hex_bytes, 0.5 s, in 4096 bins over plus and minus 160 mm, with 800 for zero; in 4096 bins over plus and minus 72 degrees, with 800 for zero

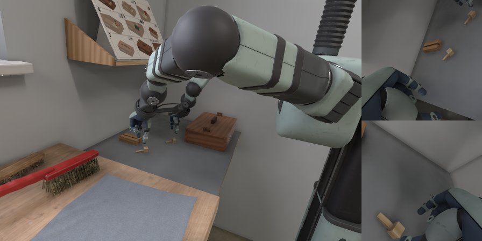R 5 385 978, 1 100 1, -43 0 90, 28, tips 13 10 105, 13 65 105, 5 37 62, -8 34 55. L -101 287 629, 0 100 1, 53 1 -85, 20, tips 13 -17 104, 13 -62 105, 5 -36 62, -8 -34 56. Base. Camera 1259, 3 32 95, 99 -10 0

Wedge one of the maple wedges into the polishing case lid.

7FD7F88A4800800800B737F480D7FE7F78007FD80D7FF80080080080C8047FE7FF800800800C13800800800800800800800800800800800800800800800
